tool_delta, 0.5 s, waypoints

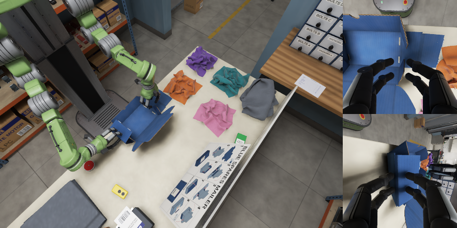R -309 936 351, 50 58 65, 35 -82 46, 23, tips 19 -20 147, 18 20 147, -18 20 147, -18 -20 147. L -134 904 535, -4 100 -4, 62 5 78, 26, tips 18 21 147, 18 -21 147, -18 -21 147, -18 21 146. Base. Camera 1806, -2 89 45, 100 2 0

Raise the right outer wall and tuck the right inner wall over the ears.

R500500500500500500499t500500500i500500500m500500500r500500500 L498509518500500500500t500500500i500500500m500500500r500500500 B500500500
